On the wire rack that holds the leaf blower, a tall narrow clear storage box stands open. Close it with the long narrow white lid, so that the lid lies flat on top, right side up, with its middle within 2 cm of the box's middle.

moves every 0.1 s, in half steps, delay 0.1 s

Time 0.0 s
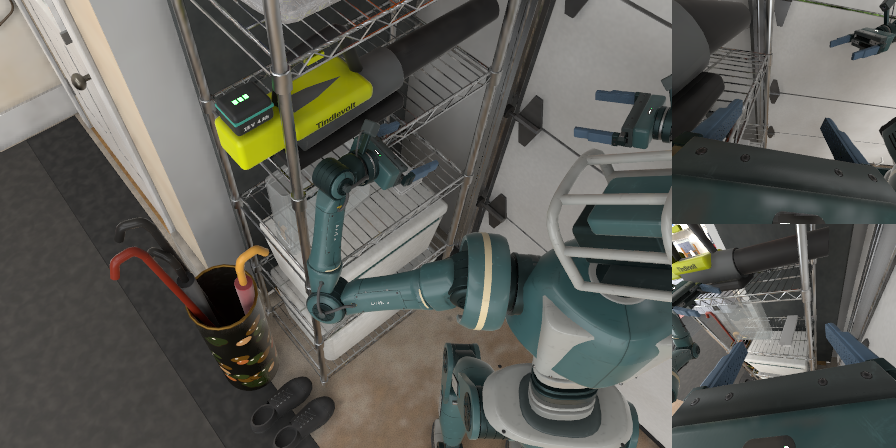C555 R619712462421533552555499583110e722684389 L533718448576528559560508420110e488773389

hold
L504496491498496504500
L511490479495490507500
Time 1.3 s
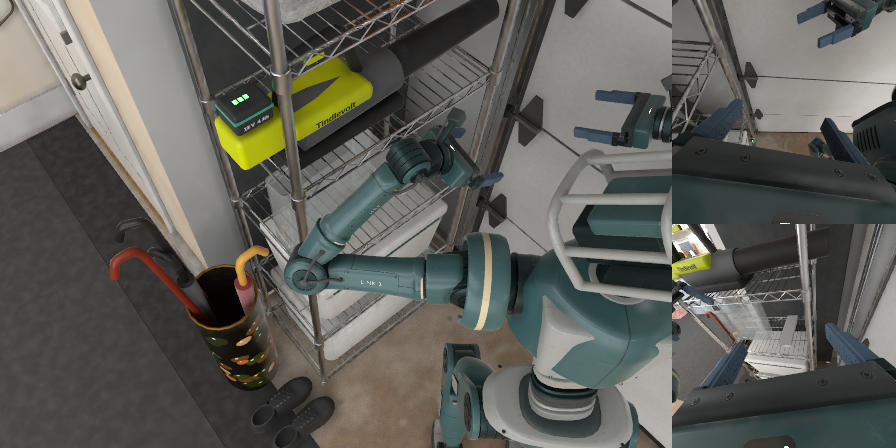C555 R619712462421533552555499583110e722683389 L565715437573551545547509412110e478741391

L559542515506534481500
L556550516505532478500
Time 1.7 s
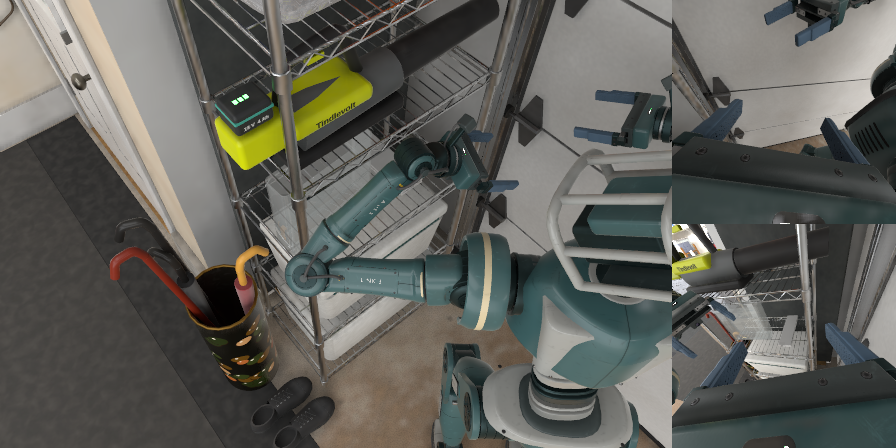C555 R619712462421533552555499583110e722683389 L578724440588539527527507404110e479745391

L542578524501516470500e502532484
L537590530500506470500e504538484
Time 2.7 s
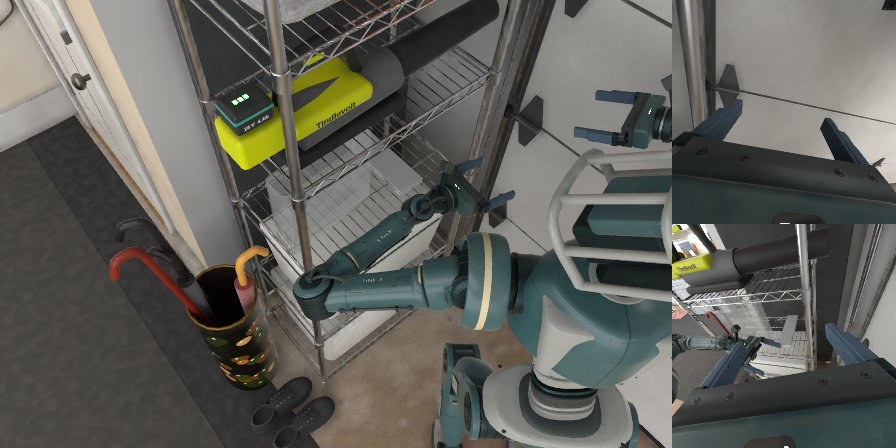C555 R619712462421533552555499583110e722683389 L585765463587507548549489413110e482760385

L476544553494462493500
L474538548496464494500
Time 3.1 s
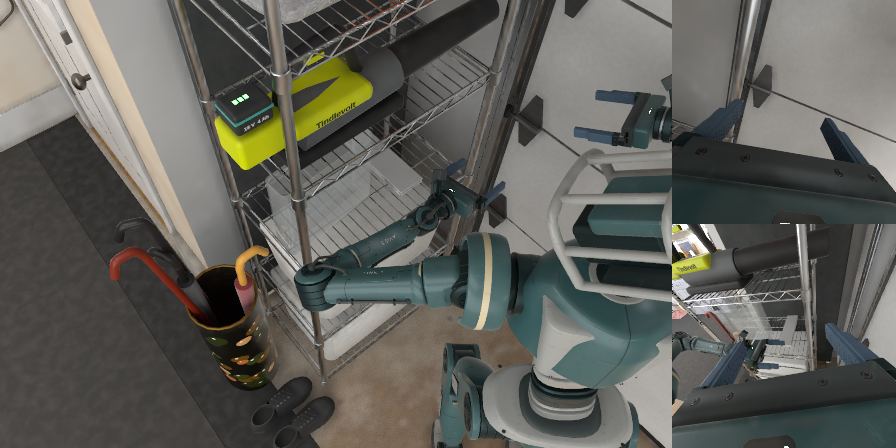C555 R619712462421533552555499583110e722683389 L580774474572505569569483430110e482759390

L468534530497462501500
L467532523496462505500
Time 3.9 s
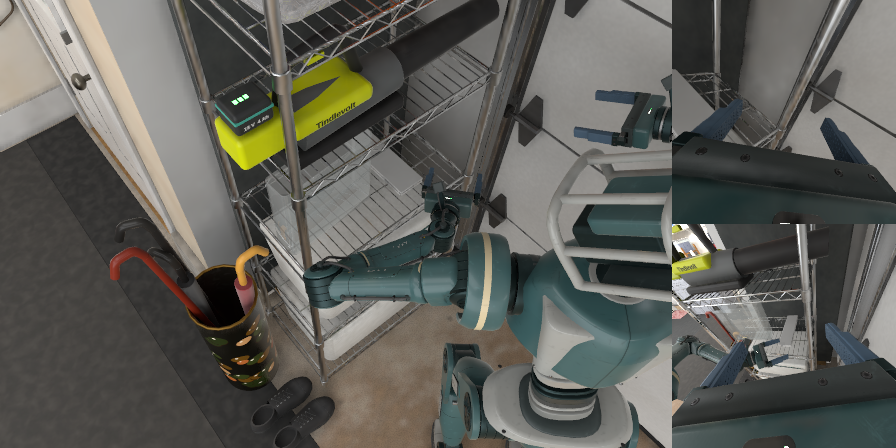C555 R619712462421533552555499583110e722683389 L566786482526516595596487476110e486767394

L467520506491464507500
L470518505490462504500
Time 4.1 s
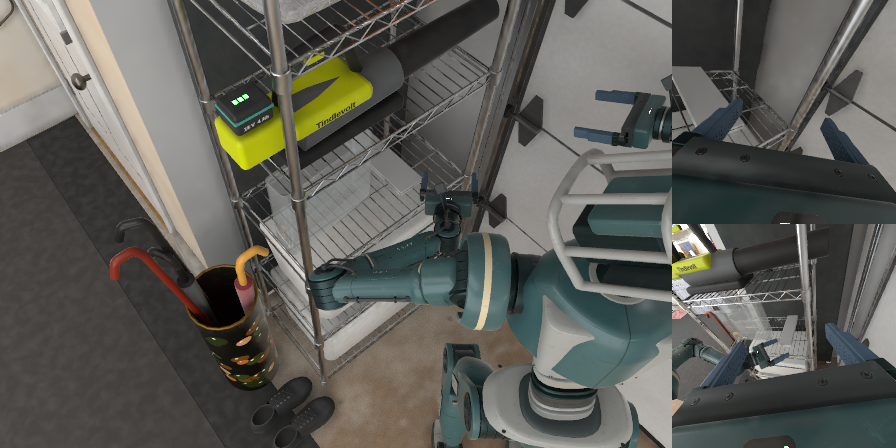C555 R619712462421533552555499583110e722683389 L563788483513520597599489489110e488771395

L472516506488462504500
L472516506488462504500
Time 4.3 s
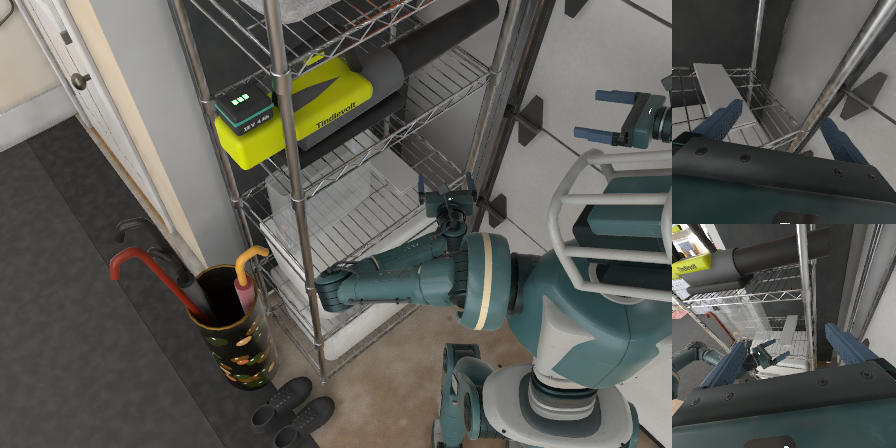C555 R619712462421533552555500583110e722683389 L559791484496525597599491506110e494779397

L472516506490464503500
L475516503489464500500
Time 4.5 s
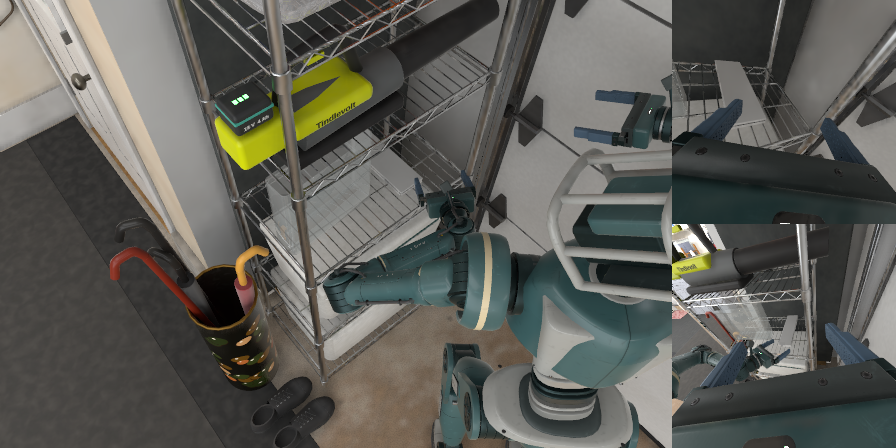C555 R619712462421533552555500583110e722683389 L557792484486528595598493516110e496782398

L475514503489464500500
L477514504488462502500
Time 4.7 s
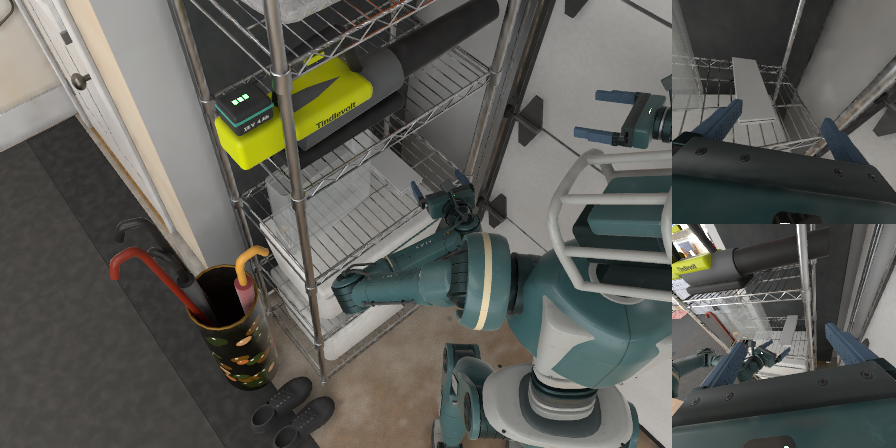C555 R619712462421533552555499583110e722683389 L554794484474532591595493529110e501787400

L479514504488462502500
L481516503489464500500
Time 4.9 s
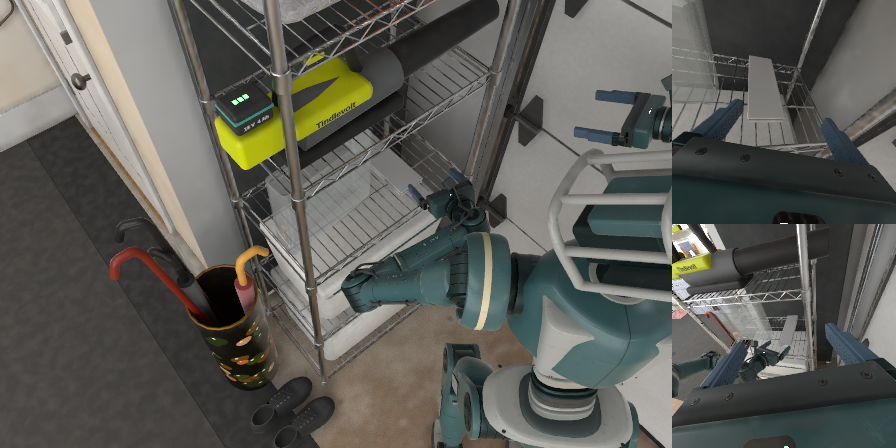C555 R619712462421533552555499583110e722683389 L552795485462535585591496542110e506791403

L481516503489466500500
L482516506491470501500
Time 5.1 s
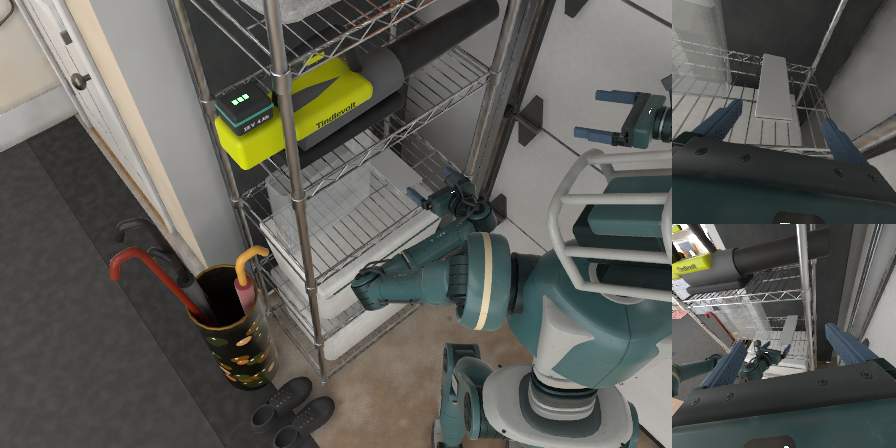C555 R619712462421533552555499583110e722683389 L550797485452539579585498553110e512794406

L479524515496480500500
L473534528499492502500
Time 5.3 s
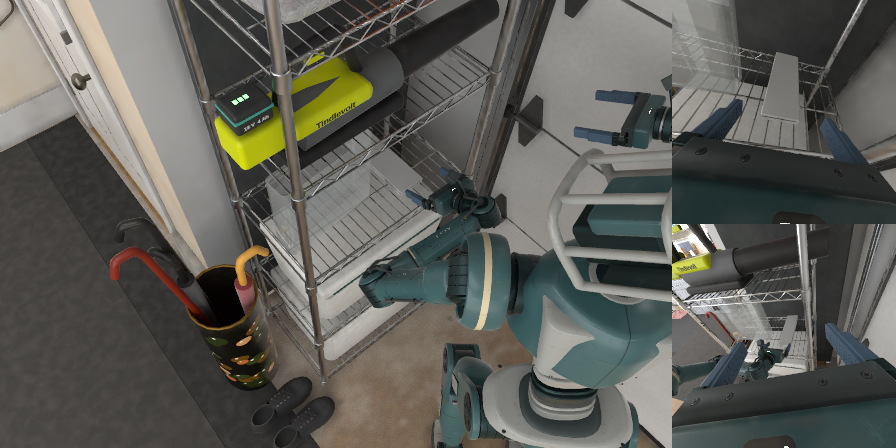C555 R619712462421533552555499583110e722683389 L548799486444541572579500562110e516796408

L468544537501498503500
L465548542504500502500
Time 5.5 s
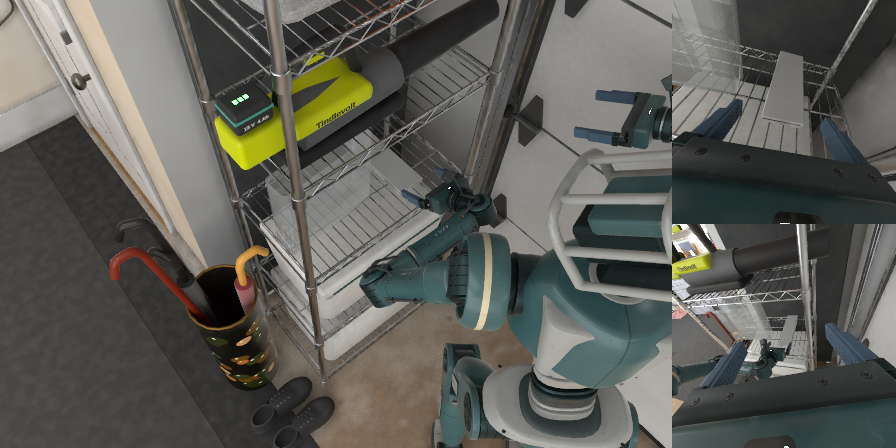C555 R619712462421533552555499583110e722683389 L545803489442540571577500563110e517796409

L470544537504502502500
L475534529
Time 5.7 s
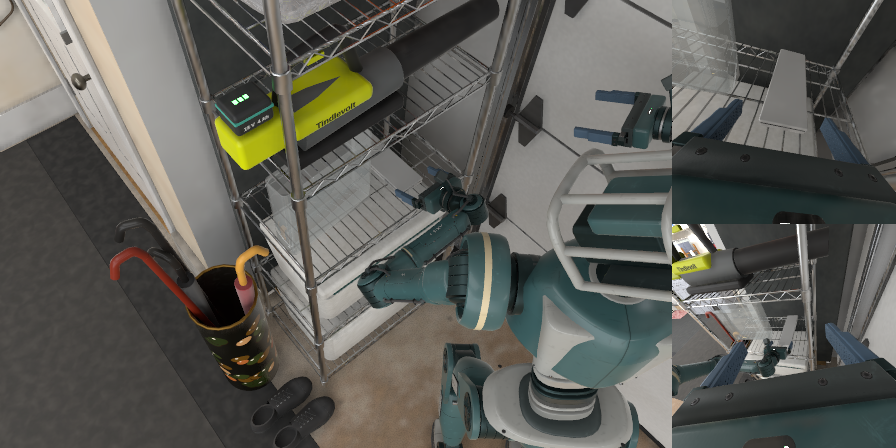C555 R619712462421533552555499583110e722683389 L541808494442539571577500563110e516796408

L487520516
L495506507500500500500
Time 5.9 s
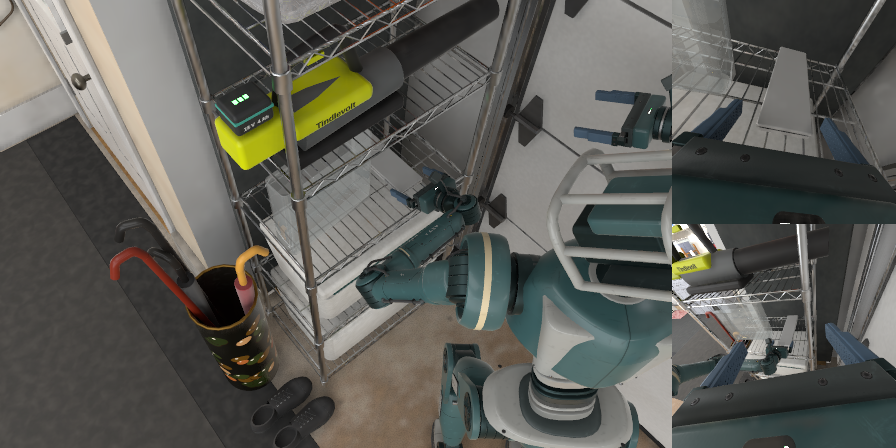C555 R619712462421533552555499583110e722683389 L539811496442538572578500563110e515796408

hold
hold
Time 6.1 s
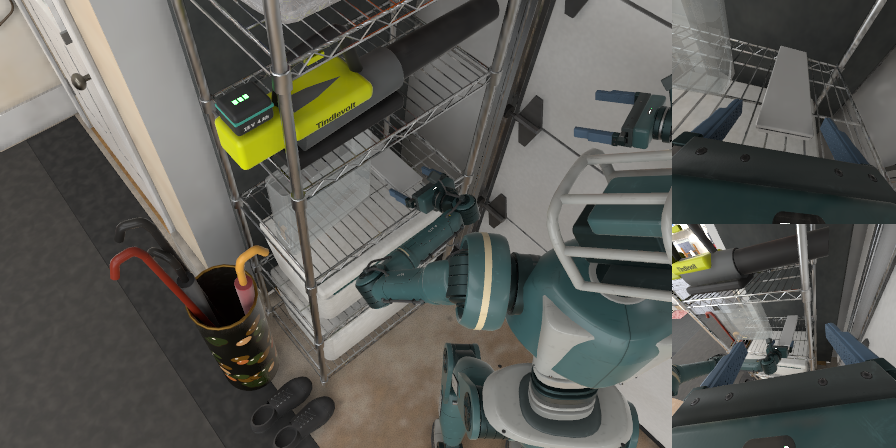C555 R619712462421533552555499583110e722683389 L539811497442538572578500563110e515795408

L500502500500500500492
L500508506498500499500
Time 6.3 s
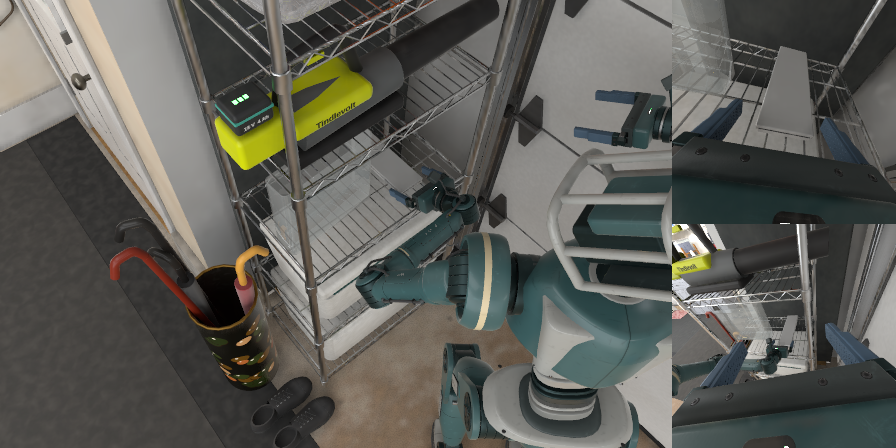C555 R619712462421533552555499583110e722683389 L539811497442538572578500563110e515795408

L500516511497502497460
L499516513495502496460
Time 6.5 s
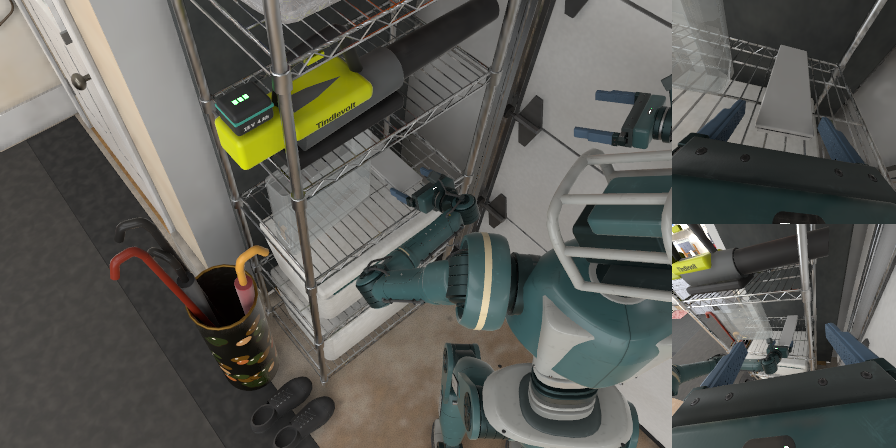C555 R619712462421533552555499583110e722683389 L539812498442539571578500563098e515795408

L500516511495502496460
L499510508496500498460
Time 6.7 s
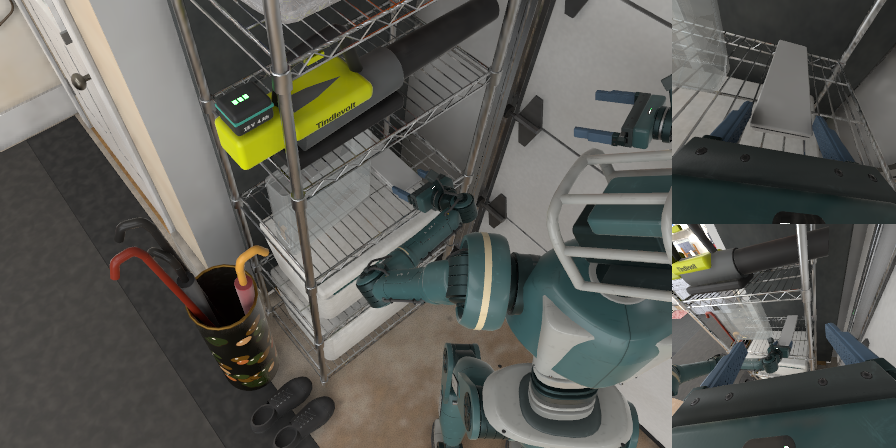C555 R619712462421533552555499583110e722683389 L539814499443541571578500562083e515795408

L501508503498500499490
L500508500498500499490
